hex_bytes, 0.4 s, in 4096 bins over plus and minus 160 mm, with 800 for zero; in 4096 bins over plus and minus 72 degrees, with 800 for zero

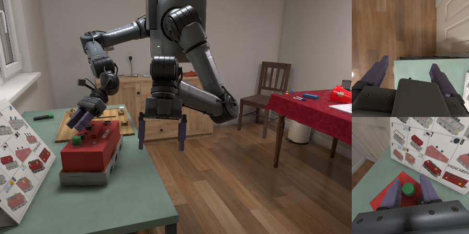R -357 322 893, -49 60 -63, -79 1 62, 42. L -36 284 637, -3 90 -44, -99 -9 -11, 94. Base. Camera 511, 0 31 95, 100 -1 0

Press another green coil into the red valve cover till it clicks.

6ECC276D67CB7BD82A8CF800800800800800800000800800800
